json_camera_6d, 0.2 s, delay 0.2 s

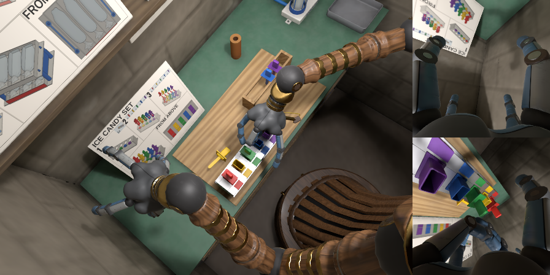R 159 29 1059, -32 71 63, -55 40 -73, 0, tips 0 35 114, 107 0 179, -1 -8 139, -30 1 179. L -208 124 819, -59 5 80, 48 82 30, 195, tips 0 110 179, 110 0 179, 0 -110 179, -110 0 179. Base. Camera 1211, -11 -31 -94
{"right": {"position": [0.159, 0.029, 1.059], "rotation": [0.775, 0.575, -0.263, -0.548, 0.404, -0.732], "gripper": 0.000, "thumb": [0.000, 0.035, 0.114], "index": [0.107, 0.000, 0.179], "middle": [-0.001, -0.008, 0.139], "ring": [-0.030, 0.001, 0.179]}, "left": {"position": [-0.208, 0.124, 0.819], "rotation": [0.647, -0.563, 0.514, 0.477, 0.825, 0.303], "gripper": 0.195, "thumb": [0.000, 0.110, 0.179], "index": [0.110, 0.000, 0.179], "middle": [0.000, -0.110, 0.179], "ring": [-0.110, 0.000, 0.179]}, "base": [0.000, 0.000, 0.000]}

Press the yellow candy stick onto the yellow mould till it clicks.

{"right": {"position": [0.123, -0.032, 1.024], "rotation": [0.754, 0.597, -0.273, -0.573, 0.396, -0.717], "gripper": 0.000, "thumb": [0.000, 0.035, 0.121], "index": [0.109, 0.000, 0.179], "middle": [0.000, -0.015, 0.127], "ring": [-0.030, 0.000, 0.179]}, "left": {"position": [-0.207, 0.124, 0.818], "rotation": [0.647, -0.563, 0.514, 0.477, 0.825, 0.302], "gripper": 0.195, "thumb": [0.000, 0.110, 0.179], "index": [0.110, 0.000, 0.179], "middle": [0.000, -0.110, 0.179], "ring": [-0.110, 0.000, 0.179]}, "base": [0.000, 0.000, 0.000]}
